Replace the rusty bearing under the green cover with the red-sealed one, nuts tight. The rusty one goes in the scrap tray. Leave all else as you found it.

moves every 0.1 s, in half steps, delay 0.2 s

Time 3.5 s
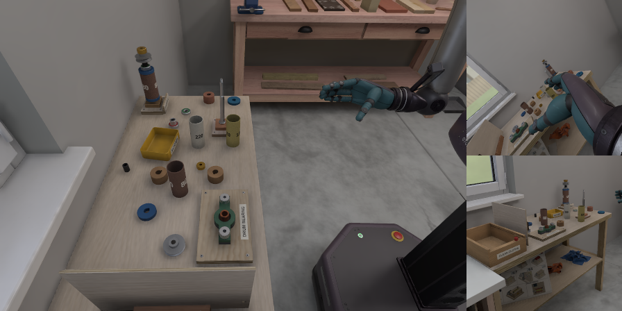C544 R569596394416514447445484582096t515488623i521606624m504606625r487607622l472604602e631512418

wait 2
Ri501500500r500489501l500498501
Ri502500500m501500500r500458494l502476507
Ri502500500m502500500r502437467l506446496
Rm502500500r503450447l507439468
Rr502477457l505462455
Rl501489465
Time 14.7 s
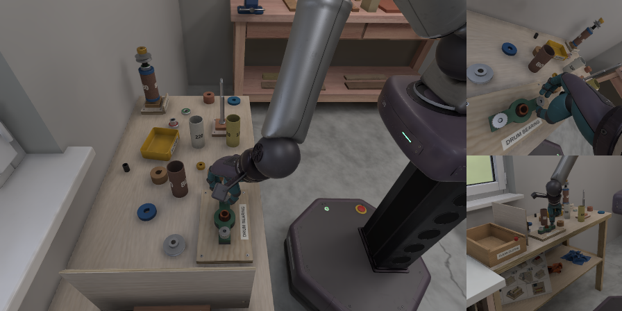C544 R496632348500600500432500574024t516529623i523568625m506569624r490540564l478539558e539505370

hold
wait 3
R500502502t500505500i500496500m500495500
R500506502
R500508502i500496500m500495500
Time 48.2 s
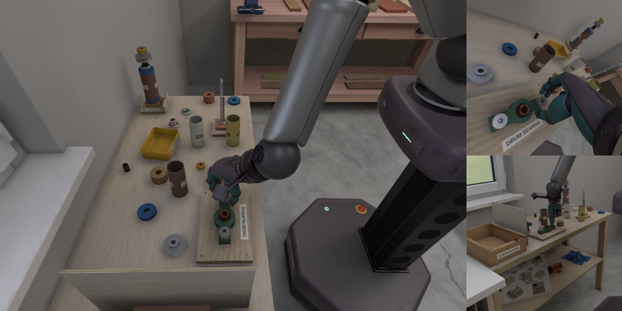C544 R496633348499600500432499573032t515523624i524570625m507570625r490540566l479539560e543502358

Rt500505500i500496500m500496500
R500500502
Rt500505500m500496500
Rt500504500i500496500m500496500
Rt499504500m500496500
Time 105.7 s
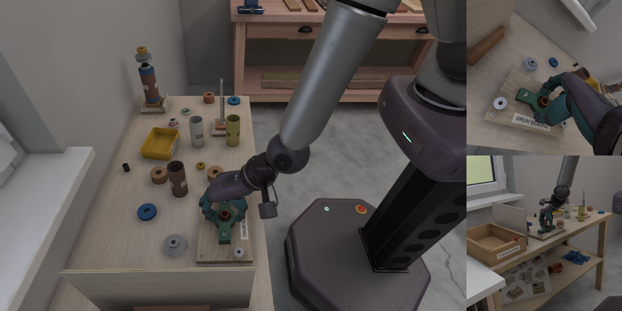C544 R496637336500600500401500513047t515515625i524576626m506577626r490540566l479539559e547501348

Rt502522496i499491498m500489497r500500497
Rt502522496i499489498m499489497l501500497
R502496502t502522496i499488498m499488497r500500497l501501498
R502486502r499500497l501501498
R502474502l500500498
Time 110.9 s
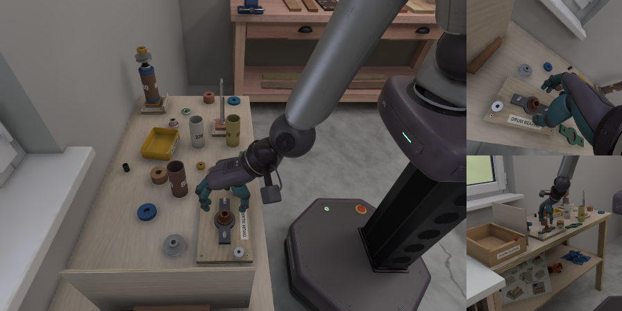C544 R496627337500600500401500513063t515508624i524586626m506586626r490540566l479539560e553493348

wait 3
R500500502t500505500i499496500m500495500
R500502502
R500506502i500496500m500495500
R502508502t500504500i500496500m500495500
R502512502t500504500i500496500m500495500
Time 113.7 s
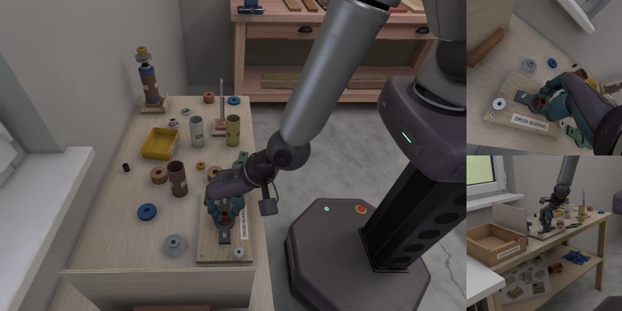C544 R496635337500600500401500513011t515531624i525557625m505558625r490540562l479540556e547500349

R502492502t502520493m500489495l500500498
R502488502t502519494m500490496r500501497l500500498
R502484502t503521493i497487495m500488495l500501498
R502478502t503524491i496486494m499487493
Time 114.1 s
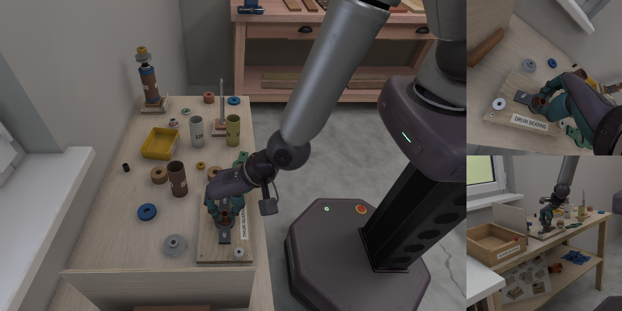C544 R496635337500600500401500513012t515531624i525558626m506558626r490540559l479540553e548499349

R502472502t503527489i496485493m499485492r500501499
R502468502i496485494l500501499
R502470502m500487493r499501499
R500480500r499501499
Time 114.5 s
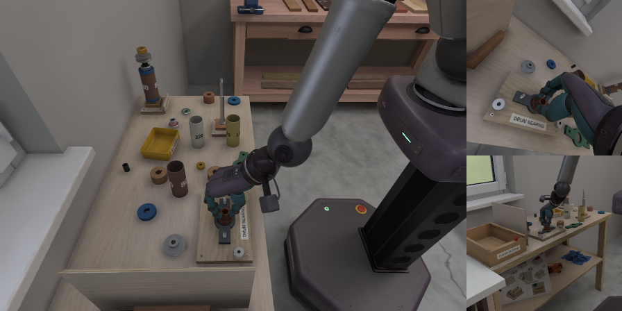C544 R496632337500600500401500513012t515531624i524557625m506558625r490541557l479541552e550497349

R500488502t503524491i497486494m499488494
Rt503527489i497484493m499486493r500501499
hold
R502496502i497485494
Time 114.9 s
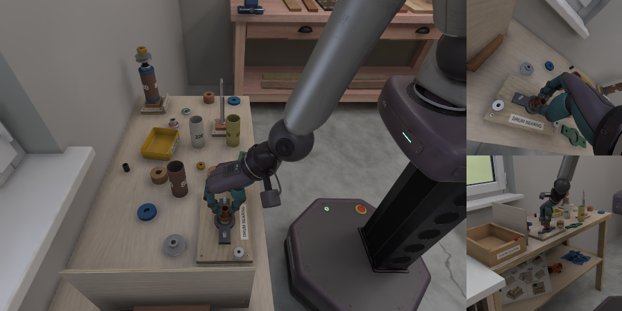C544 R496629337500600500401500513012t515531624i524558626m506558625r490542556l478542551e552495348

hold
R502490502498502500500
R500476502498504500500
R498454509500510500500
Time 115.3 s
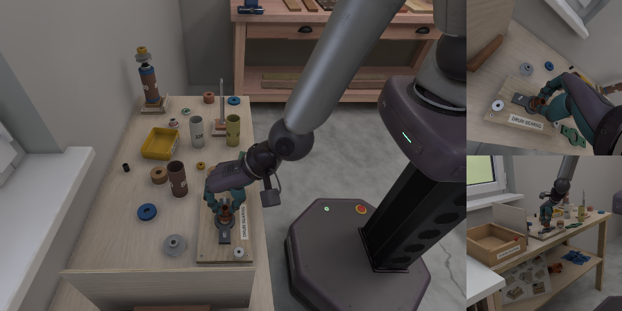C544 R496629337500600500401500513012t515531624i524558626m507558625r490543556l478542551e552495348

R491432516500518500500
R476416534500526500500e566458465
R459408556500534502500e554460493
R441416578500538502500e523468530
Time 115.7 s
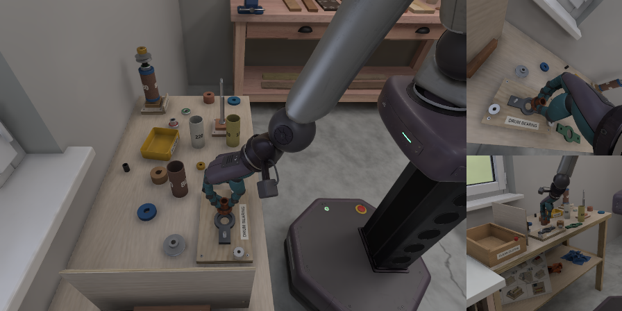C544 R494621339500600500402500521012t515531624i524558626m507558625r490543556l478542551e560489345

R430432595500540500500e494482560
R422452606500540500500
R419468611500540498500
R418478614500540500500
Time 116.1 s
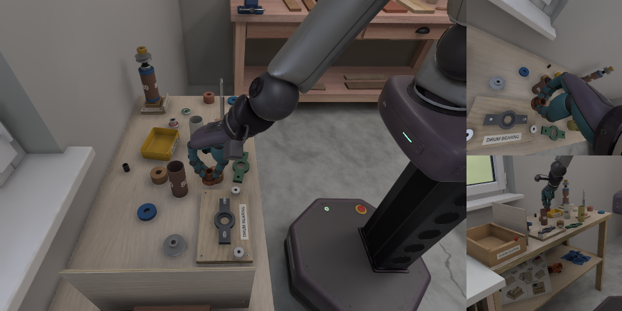C544 R484609352499600500409499541012t515531624i524558626m507558625r490543556l478542551e561485351

R416488616500542500500
R416496616500542500500
R416502616500542500500
R416510616498542502500e439556548
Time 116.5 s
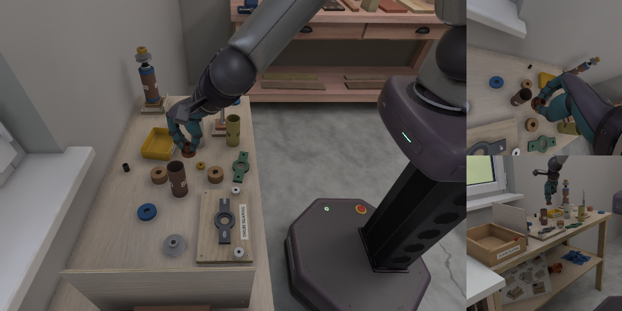C544 R470607370500600500420500560012t515531624i524558626m507558625r490543556l478542551e553489362

R418518615500540502500e436566544
R419530611500540502500e433578541
R422546606500540500500e429594540
R434562592500540500500
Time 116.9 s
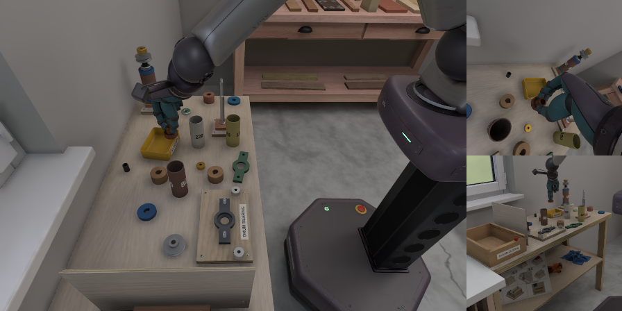C544 R457609388500600500436500576012t515531624i524558626m507558625r490543556l478542551e543499370

R448576572500536502500
R467574548500530502500
R483564526500522502500
R493542514500514502500
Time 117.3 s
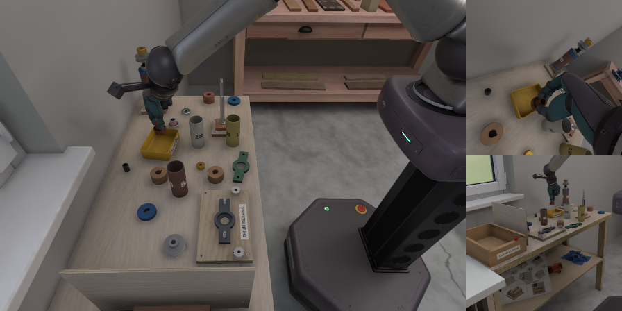C544 R447620400500600500452500588012t515531624i524558626m507558625r490543556l478542551e533514374

R499524506
hold
hold
hold
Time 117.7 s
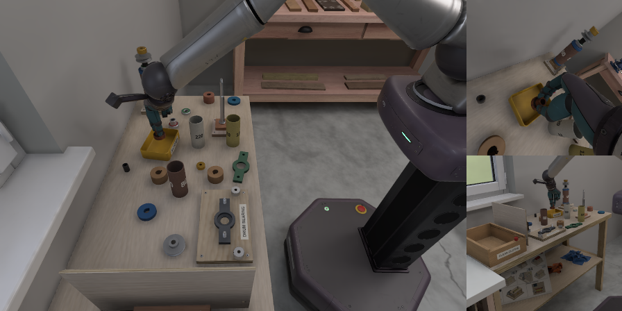C544 R446626402499600500458499591012t515531624i524558626m507558625r490543556l478542551e531520374

hold
R498514502
R497530503
R497552503500500498500
R500562502
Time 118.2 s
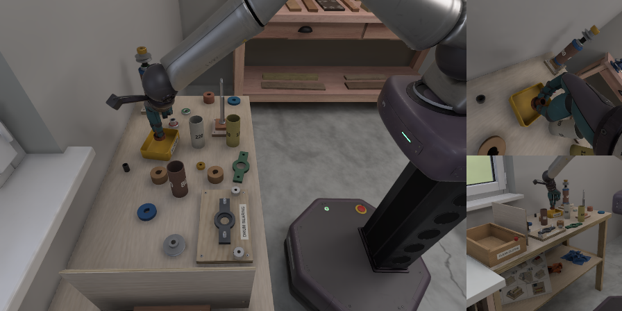C544 R446628402499600500458499591012t515531624i524558626m507558625r490543556l478542551e530521374

R502558502e485548495
R502546502
R502526502
Rt504527489i498486494
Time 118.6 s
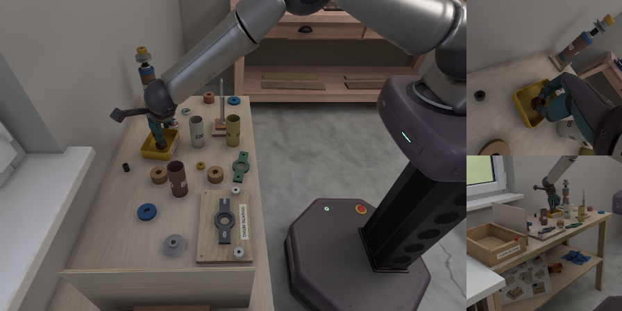C544 R446637402500600500458500591012t515531624i524558626m507558625r490543556l478542551e528529374

R502504502
hold
hold
hold
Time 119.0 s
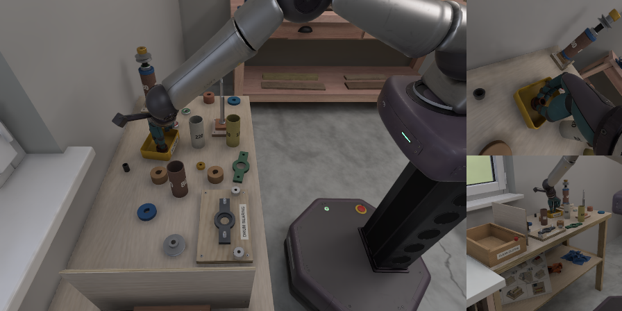C544 R445639402500600500458500591012t515531624i525557625m508558625r490543556l478542551e528530374

hold
Rt503521493i497490497m498489495
R502496502t501507498i499497499m499496498
R502492500t500499500i500501500m500501500
R502484500t500497500i500503500m501503500
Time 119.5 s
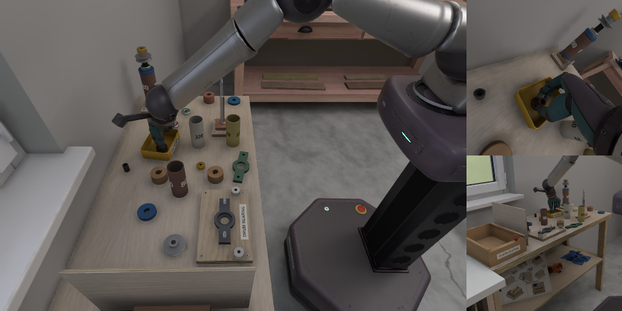C544 R445639402500600500458500591012t516531624i526558626m507558625r490543556l478542551e528530374

R502470500t500496500i500505500m501505500
R503458503t500492500i500511499m500511499r500500503l500499504
R503448514500492500500t500495500i499509500m499509500r500499504l500499503
R506444527500484500500t499499500i498505500m499505500r500498507l501498506
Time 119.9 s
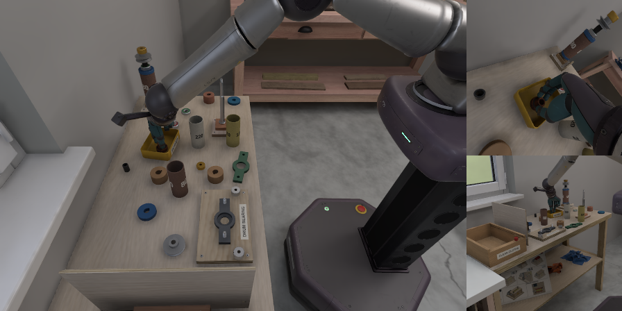C544 R446637402500600500458500591020t516527624i526562626m508563625r490543556l478542551e528527374

R510446555500472500500m499500500r500499504l500499503
R515452581498464500500r500501504l500500503e527444558
R520464604498458500500t500501500r500500502l500500502e528452576
R522476614500456500500r500500502e529464590
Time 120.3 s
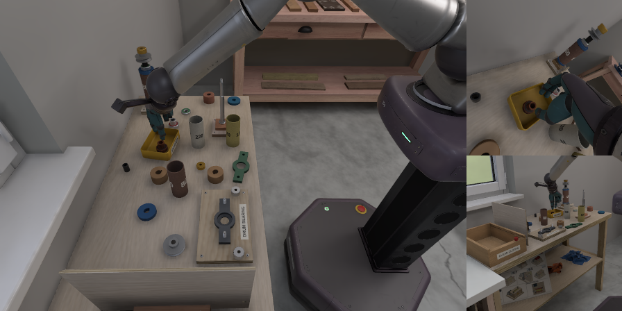C544 R446628407500600500450500586030t515524624i524569625m507569625r490541562l478539557e532519380

R521490610500458502500e527480597
R518504596500462502500r500499501l501500501e524496593
R515516568500470502500r500499501e515508572
R509522543500478500500e506516550
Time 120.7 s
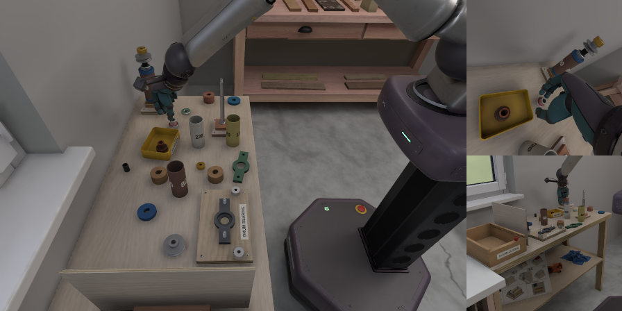C544 R449625424500600500431500572029t515524624i524569625m506569625r490541565l478539558e536514394

R507518521500486500500r500500501
R502510508
hold
hold
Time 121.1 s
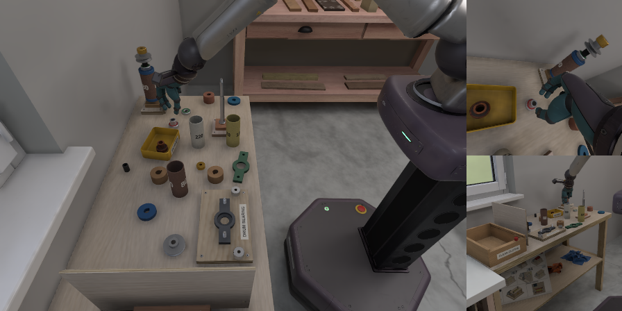C544 R450628431500600500423500563029t515524624i524569625m506569625r490540566l479539559e537516400

hold
R500510500t500497500i500503500m500503500
R498524500
R496544501
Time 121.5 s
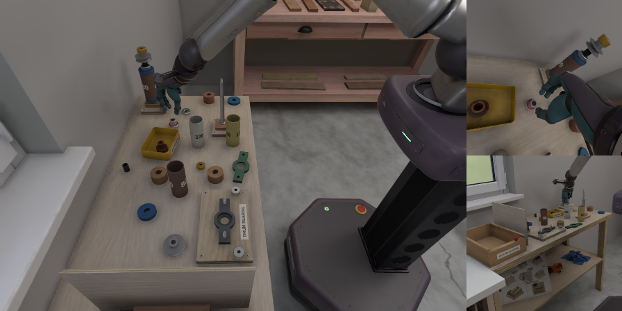C544 R450629431500600500422500563030t515524624i524569625m506569625r490540566l479539559e537516400

R498556500
R500554500
R502544500
R502526500
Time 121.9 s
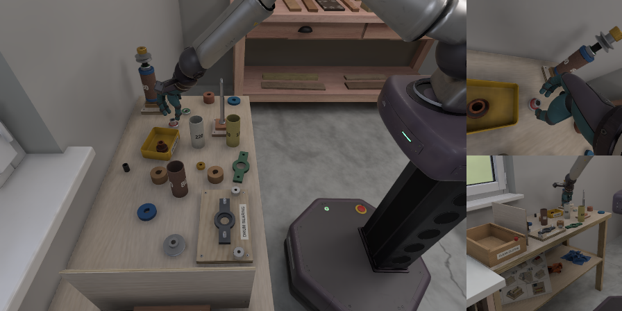C544 R450636432500600500422500563035t515522624i524572625m506572625r490540566l479539559e534522400

hold
hold
hold
hold
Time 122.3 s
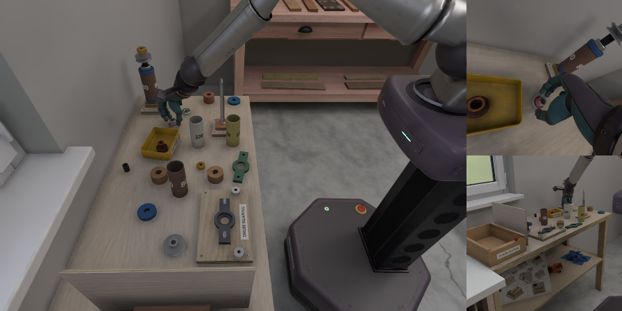C544 R450640432500600500422500563035t515522624i524572625m506572625r490540566l479539559e533525399

Rt500505500i500495500m500495500
hold
Rt500505500i500495500m500495500
Rt500504500i500494500m500495500
Rt500504500i500495500m500495500
Rt500504500i500494500m500495500
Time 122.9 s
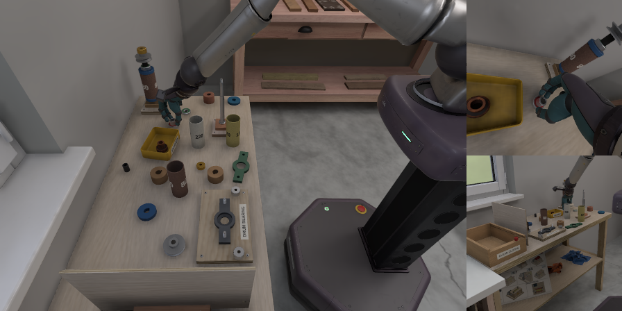C544 R450640431500600500422500563025t515527624i524566626m506567625r490540566l479539559e533525399

Rt500504500i500494500m500495500
R502500500t500504500i500494500m500495500
Rt500502499i500498499m500499499
Rt501508498i499497498m500498498r500500498l500500499
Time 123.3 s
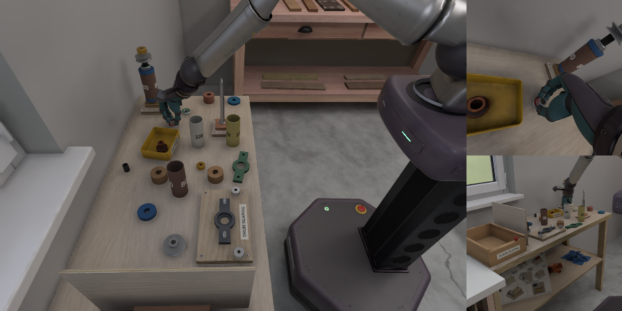C544 R450640432500600500422500563016t515530625i524560626m506561626r490540566l479539559e533525399

Rt501513496i498494497m500495497r500500497l500500497
Rt501514496
Ri499493498m499494498r500500497
R502498500r500500497l501501498
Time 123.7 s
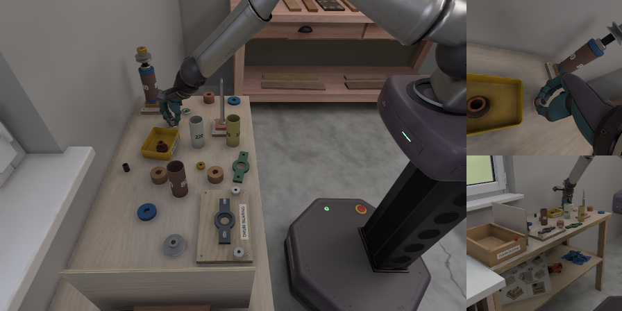C544 R450640431500600500422500563014t515531624i524560625m507561625r490540564l479540557e533525399

R502492498l501501498
R502484498r500500497l501501498
R502464498t502513496i498493498l500500498
R502442498498498500500r500501497l500500498e519462510
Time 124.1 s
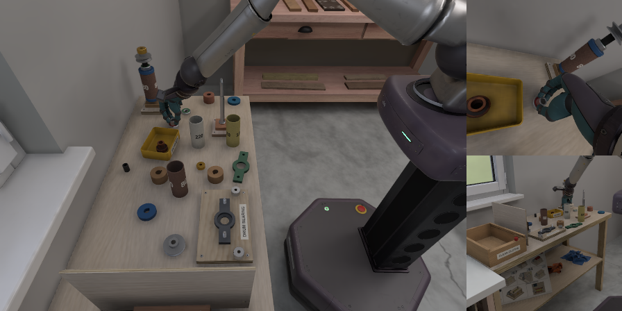C544 R450640431500600500422500563013t515532624i524559625m506560625r490540560l479540554e533524399

R506418491498494500500
R513394477500488500500i499492497r500501498l500501498
R525386456500484500500
R536388431500482500500
